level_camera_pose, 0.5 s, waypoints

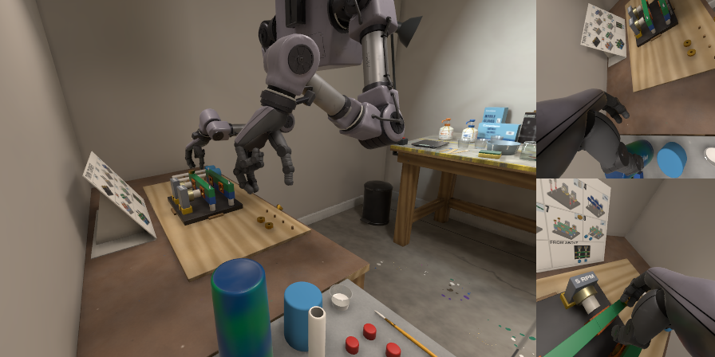R -329 294 1086, 0 100 1, -83 0 55, 41, tips 15 19 124, 23 75 126, 5 75 126, -11 40 66, -27 38 59. L -6 168 469, 17 93 -34, 87 -30 -39, 65, tips 15 -7 125, 24 -86 125, 5 -87 125, -11 -40 66, -27 -37 60. Base. Camera 466, -2 32 95, 100 5 0
R418574522500600501417500555041t500500500i500500500m500500500r500500500l500500500 L498542367517593466587470461065t500500500i500500500m500500500r500500500l500500500 B500500500

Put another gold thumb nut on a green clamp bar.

R424573515500600500400500501041l500500499 Lm500499500r500500499
